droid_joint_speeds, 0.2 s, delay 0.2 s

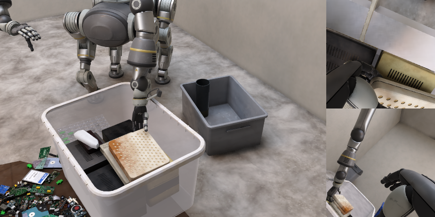R joints 63 66 -73 94 13 48 18, 518 -190 519, 28 67 -69, 23 65 72, 81, tips 12 -11 103, 18 89 104, 3 90 105, -11 90 102, -23 85 87. L joints 78 18 -98 21 -3 -11 -53, 646 338 236, 81 37 -45, 37 27 89, 58, tips 13 -5 104, 17 -75 105, 4 -75 105, -10 -75 102, -23 -65 91. Torso joints 13. Camera 1717 772 1151, -78 -26 -57, -29 96 -3

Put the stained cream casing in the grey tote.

[0.00, 0.00, 0.00, 0.00, 0.00, 0.00, 0.00, 0.00, 0.000, 0.000, 0.000, 0.000, 0.000, 0.000, 0.000, 0.000, 0.000, 0.000, 0.000, 0.000, 0.000, 0.000, 0.000, 0.00, 0.00, 0.00, 0.00, 0.00, 0.00, 0.00, 0.42, 0.000, -0.015, 0.000, -0.005, 0.001, 0.000, 0.000, 0.013, 0.000, -0.005, -0.013, 0.000, 0.000, 0.010, 0.000, 0.000]
